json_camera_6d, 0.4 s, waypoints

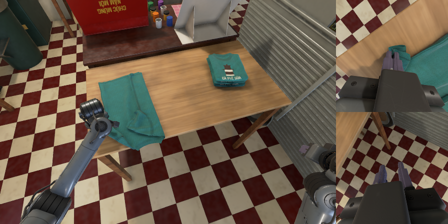R 501 143 564, 32 3 95, 82 48 -30, 30. L -330 77 786, -22 42 88, 45 -76 47, 5. Base. Head 8 58. Camera 1506, 0 -53 -85
{"right": {"position": [0.501, 0.143, 0.564], "rotation": [0.468, -0.874, -0.129, 0.822, 0.484, -0.300], "gripper": 0.030}, "left": {"position": [-0.330, 0.077, 0.786], "rotation": [-0.868, -0.497, 0.025, 0.448, -0.758, 0.474], "gripper": 0.005}, "base": [0.000, 0.000, 0.000], "head": [0.139, 1.011]}

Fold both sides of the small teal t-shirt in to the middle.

{"right": {"position": [0.501, 0.143, 0.564], "rotation": [0.468, -0.874, -0.129, 0.822, 0.484, -0.300], "gripper": 0.030}, "left": {"position": [-0.332, 0.079, 0.771], "rotation": [-0.830, -0.557, 0.019, 0.507, -0.741, 0.441], "gripper": 0.000}, "base": [0.000, 0.000, 0.000], "head": [0.137, 1.011]}
